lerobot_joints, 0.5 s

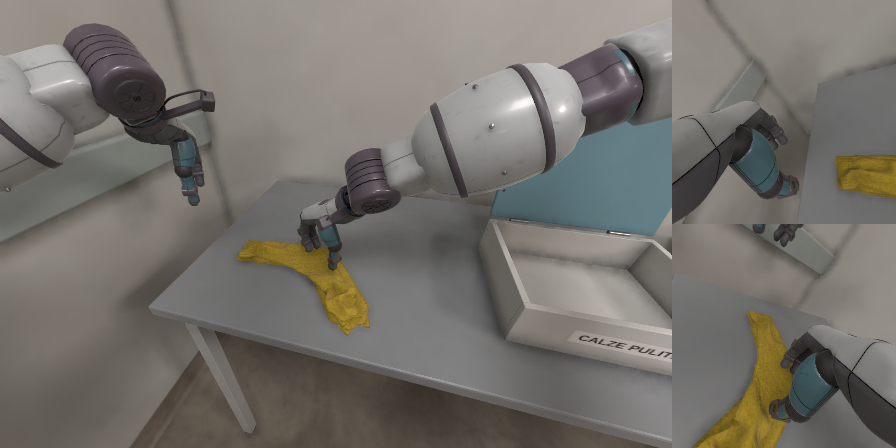R joints -23 142 48 118 64 -36 66, 726 -64 843, 1 1 -100, 87 49 2, 60, tips 22 18 154, 30 99 155, 6 98 154. L joints 128 48 -77 106 60 -89 66, 814 195 994, 1 1 -100, -98 -18 -1, 60, tips 21 -17 154, 30 -98 155, 6 -98 154. Torso joints 283. Base. Head -10 35. Camera 264 -15 1250, 81 -14 -57, -18 -98 0
{"right_j1.pos": -22.8, "right_j2.pos": 142.2, "right_j3.pos": 47.6, "right_j4.pos": 117.6, "right_j5.pos": 63.6, "right_j6.pos": -35.7, "right_j7.pos": 65.5, "right_grip.pos": 50, "right_thumb_x.pos": 21.5, "right_thumb_y.pos": 17.9, "right_thumb_z.pos": 153.5, "right_index_x.pos": 30.0, "right_index_y.pos": 98.6, "right_index_z.pos": 154.5, "right_middle_x.pos": 5.6, "right_middle_y.pos": 98.1, "right_middle_z.pos": 154.5, "left_j1.pos": 127.5, "left_j2.pos": 47.8, "left_j3.pos": -76.6, "left_j4.pos": 106.3, "left_j5.pos": 60.3, "left_j6.pos": -89.3, "left_j7.pos": 65.5, "left_grip.pos": 51, "left_thumb_x.pos": 21.4, "left_thumb_y.pos": -17.4, "left_thumb_z.pos": 153.5, "left_index_x.pos": 29.6, "left_index_y.pos": -98.0, "left_index_z.pos": 154.7, "left_middle_x.pos": 5.7, "left_middle_y.pos": -98.4, "left_middle_z.pos": 154.4, "t1.pos": 283.1, "forward.pos": 0.0, "left.pos": 0.0, "turn_left.pos": 0.0, "pan.pos": -10.1, "tilt.pos": 34.9}

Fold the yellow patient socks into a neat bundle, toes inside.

{"right_j1.pos": -25.6, "right_j2.pos": 142.6, "right_j3.pos": 47.9, "right_j4.pos": 117.4, "right_j5.pos": 58.7, "right_j6.pos": -36.5, "right_j7.pos": 69.4, "right_grip.pos": 51, "right_thumb_x.pos": 21.5, "right_thumb_y.pos": 18.0, "right_thumb_z.pos": 153.5, "right_index_x.pos": 30.2, "right_index_y.pos": 99.1, "right_index_z.pos": 155.0, "right_middle_x.pos": 5.5, "right_middle_y.pos": 97.9, "right_middle_z.pos": 154.4, "left_j1.pos": 127.5, "left_j2.pos": 47.8, "left_j3.pos": -76.6, "left_j4.pos": 106.2, "left_j5.pos": 60.3, "left_j6.pos": -89.3, "left_j7.pos": 65.5, "left_grip.pos": 51, "left_thumb_x.pos": 21.4, "left_thumb_y.pos": -17.5, "left_thumb_z.pos": 153.5, "left_index_x.pos": 29.7, "left_index_y.pos": -98.0, "left_index_z.pos": 154.7, "left_middle_x.pos": 5.8, "left_middle_y.pos": -98.7, "left_middle_z.pos": 154.3, "t1.pos": 283.2, "forward.pos": 0.2, "left.pos": 0.1, "turn_left.pos": 0.0, "pan.pos": -10.2, "tilt.pos": 34.9}
